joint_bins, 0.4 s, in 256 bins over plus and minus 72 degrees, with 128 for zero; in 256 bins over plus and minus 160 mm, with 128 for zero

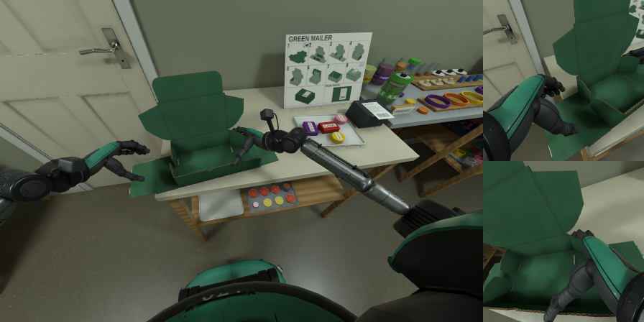R joints 28 45 -36 110 57 -40 65, 513 -62 55, -2 83 -56, 98 -9 -17, 96, tips 16 -37 106, 21 129 107, 4 130 108, -12 131 104, -31 125 83. L joints -3 55 0 123 63 -42 26, 475 214 77, 14 -52 -84, -97 8 -21, 76, tips 15 -1 125, 21 -92 126, 4 -92 125, -12 -95 122, -28 -95 107. Torso joints 233. Base. Head -11 45. Camera 136 -16 477, 59 -14 -79, -19 -98 3

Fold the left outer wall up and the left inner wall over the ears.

128 128 128 128 128 128 128 255 128 128 128 128 129 128 128 128 128 128 128 128 128 128 128 102 138 150 136 132 140 99 146 128 120 128 128 138 128 128 133 128 128 135 128 128 133 128 128 128 128 128 128 128
